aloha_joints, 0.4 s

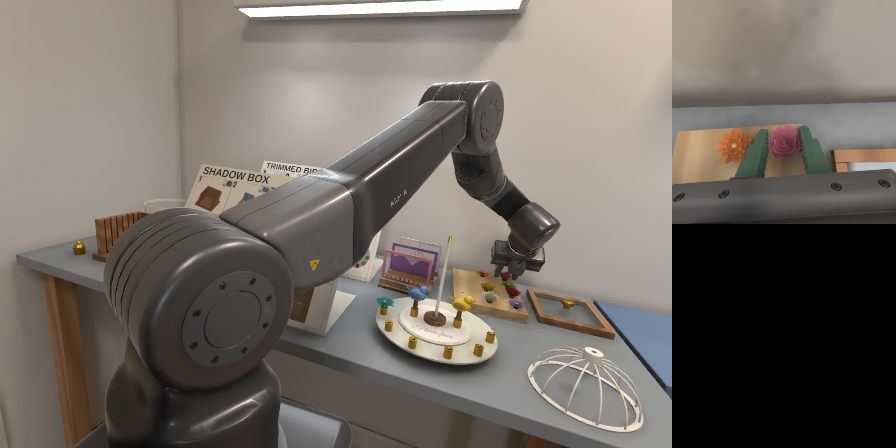R joints 30 72 36 31 38 132, 799 -401 843, 66 -1 -75, -1 -100 0, 33. Torso joints 449. Base. Camera -157 -173 1162, 93 26 -25, 29 -95 9
[0.515, 1.265, 0.627, 0.539, 0.669, 2.305, 0.30, 0.449, 0.000, 0.000, 0.000]

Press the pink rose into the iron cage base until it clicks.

[0.517, 1.208, 0.648, 0.523, 0.706, 2.322, 0.28, 0.449, 0.000, 0.000, 0.000]
